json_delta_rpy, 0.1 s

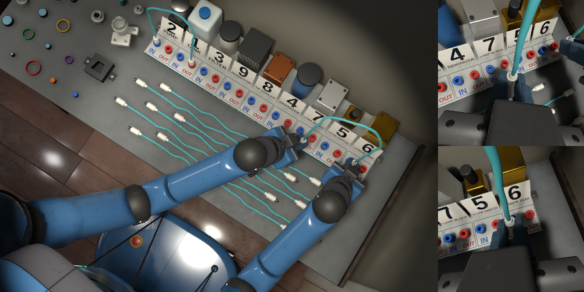R 600 -319 131, 66 -10 -75, -15 -99 1, 12. L 579 -169 159, 54 -39 -74, -54 -84 5, 14. Base. Camera 274 -115 1497, 14 9 -99, 52 -86 0

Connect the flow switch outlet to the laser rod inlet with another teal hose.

{"right": {"position": {"x": 7.2, "y": -1.4, "z": -8.5}, "rotation": {"roll": -0.4, "pitch": -1.2, "yaw": 0.0}, "grip": 0.00}, "left": {"position": {"x": 6.0, "y": -5.1, "z": -8.2}, "rotation": {"roll": -0.2, "pitch": -1.4, "yaw": 0.1}, "grip": 0.00}}
